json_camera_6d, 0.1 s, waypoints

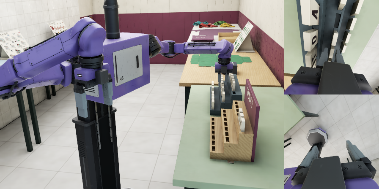R -135 35 849, 4 94 34, -58 30 -75, 94. L 460 -59 1646, 4 94 34, -98 -3 22, 26. Base. Camera 648, -4 -94 -34
{"right": {"position": [-0.135, 0.035, 0.849], "rotation": [0.811, 0.169, -0.561, -0.584, 0.300, -0.754], "gripper": 0.094}, "left": {"position": [0.460, -0.059, 1.646], "rotation": [-0.217, 0.339, -0.915, -0.975, -0.035, 0.218], "gripper": 0.026}, "base": [0.000, 0.000, 0.000]}

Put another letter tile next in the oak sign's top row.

{"right": {"position": [-0.136, 0.035, 0.849], "rotation": [0.811, 0.169, -0.561, -0.584, 0.300, -0.754], "gripper": 0.094}, "left": {"position": [0.460, -0.054, 1.648], "rotation": [-0.216, 0.342, -0.915, -0.975, -0.030, 0.219], "gripper": 0.026}, "base": [0.000, 0.000, 0.000]}
